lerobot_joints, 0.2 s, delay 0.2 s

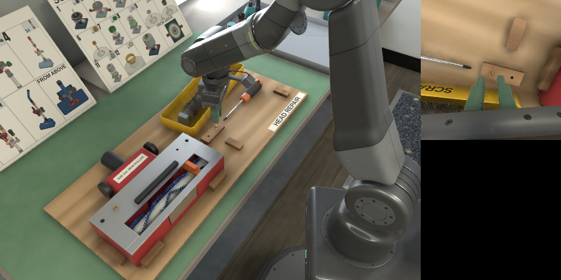R joints 26 33 93 0 53 -20, 442 -256 932, 0 0 -100, 9 100 0, 19. Torso joints 444. Base. Camera 306 434 1600, 15 -66 -74, -98 -19 -3
{"j1.pos": 25.6, "j2.pos": 33.5, "j3.pos": 93.2, "j4.pos": -0.1, "j5.pos": 53.2, "j6.pos": -20.1, "grip.pos": 17, "t1.pos": 444.4, "forward.pos": 0.0, "left.pos": 0.0, "turn_left.pos": 0.0}

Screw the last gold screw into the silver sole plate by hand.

{"j1.pos": 25.4, "j2.pos": 34.9, "j3.pos": 94.0, "j4.pos": -0.1, "j5.pos": 51.0, "j6.pos": -19.8, "grip.pos": 17, "t1.pos": 444.4, "forward.pos": 0.0, "left.pos": 0.2, "turn_left.pos": 0.0}
